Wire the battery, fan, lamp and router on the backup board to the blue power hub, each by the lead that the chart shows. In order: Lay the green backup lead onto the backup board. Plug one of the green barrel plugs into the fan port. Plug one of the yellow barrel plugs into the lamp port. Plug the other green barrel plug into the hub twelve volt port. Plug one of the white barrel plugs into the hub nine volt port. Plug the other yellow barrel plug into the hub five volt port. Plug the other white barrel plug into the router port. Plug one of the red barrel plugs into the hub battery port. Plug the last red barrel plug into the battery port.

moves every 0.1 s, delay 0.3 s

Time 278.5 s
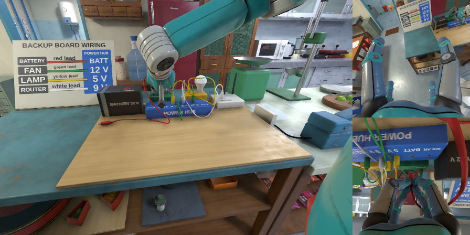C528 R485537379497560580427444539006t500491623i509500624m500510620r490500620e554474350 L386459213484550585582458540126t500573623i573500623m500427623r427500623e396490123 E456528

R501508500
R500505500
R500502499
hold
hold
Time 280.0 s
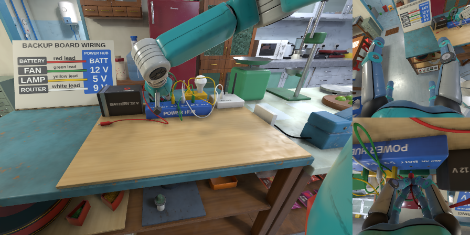C528 R484543380500565576428447545006t500491623i509500624m500510620r490500620e550479349 L386459213484550585582458540126t500573623i573500623m500427623r427500623e396490123 E456528

R501499501493500501500
R500500500
hold
hold
R501499499
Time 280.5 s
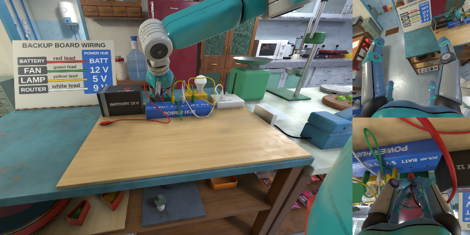C528 R485542380498580561430456556006t500491623i509500624m500510620r490500620e555475350 L386459213484550585582458540126t500573623i573500623m500427623r427500623e396490123 E456528

hold
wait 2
R500500500
R501501499e498499500
R501502499e498499500
R501502499
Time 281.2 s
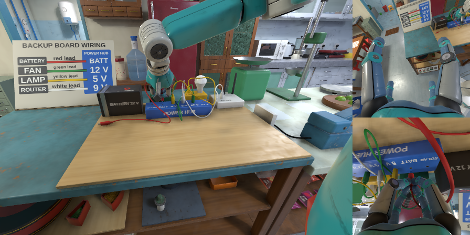C528 R485543380498580560430456556006t500491623i509500624m500510620r490500620e555475350 L386459213484550585582458540126t500573623i573500623m500427623r427500623e396490123 E456528

R501504499
R501504499
R500502499
R501502500
R501502500
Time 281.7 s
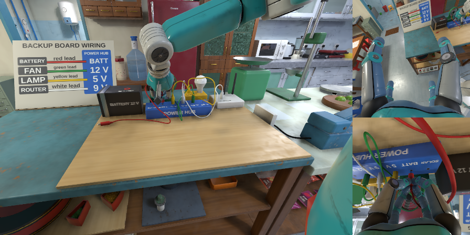C528 R485545380498580560430456556006t500491623i509500624m500510620r490500620e554476350 L386459213484550585582458540126t500573623i573500623m500427623r427500623e396490123 E456528

hold
hold
R501505500
R501509500
R501511500
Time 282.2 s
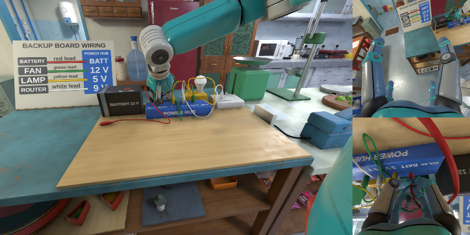C528 R485545380498580561430455556006t500491623i509500624m500510620r490500620e554476350 L386459213484550585582458540126t500573623i573500623m500427623r427500623e396490123 E456528

R501512500
R501512500
hold
hold
hold
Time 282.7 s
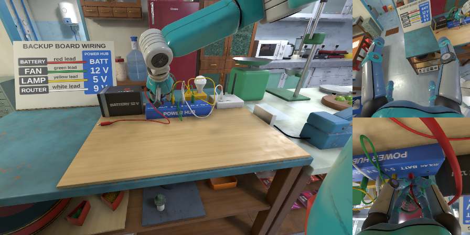C528 R484546380497579562430454555006t500491623i509500624m500510620r490500620e553477350 L386459213484550585582458540126t500573623i573500623m500427623r427500623e396490124 E456528

R502504499
R502501499
R501499500
R501497500
hold
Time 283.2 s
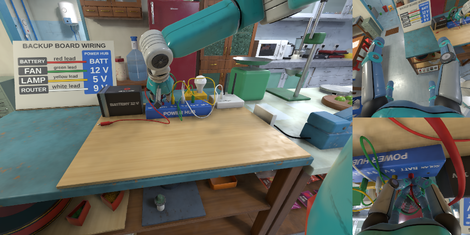C528 R485547380498579561430455556006t500491623i509500624m500510620r490500620e554477350 L386459213484550585582458540126t500573623i573500623m500427623r427500623e396490123 E456528

hold
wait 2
Rt500488500i512500499m500504502r495500502
R501497499t500481499i518500498m500518504r483500504
Rt500480499i520500498m500520504r480500504
Rt500491500i510500500m500518503r482500503
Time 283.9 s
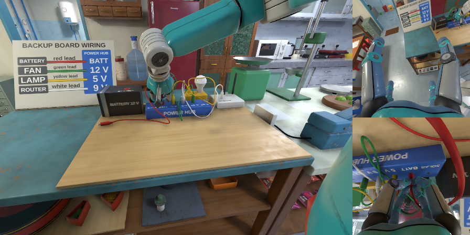C528 R485547380498580560430456556006t500491623i509500624m500510620r490500620e554477349 L386459213484550585582458540126t500573623i573500623m500427623r427500623e396490123 E456528

Rt500500501i502500501m500505501r495500501
Rt500504501m500498500r502500500
Rm500495499r505500499
Ri498500500
R500498500
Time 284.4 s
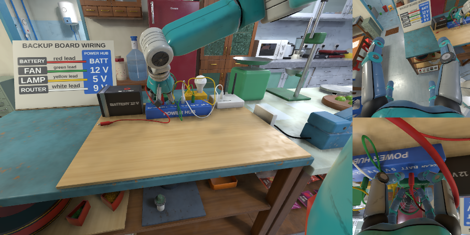C528 R485547380498580560430456556042t500473623i526500622m500529624r471500624e554477349 L386459213484550585582458540126t500573623i573500623m500427623r427500623e396490123 E456528

Rr501500500
R500497498
R501497497
R501497495
R501496491
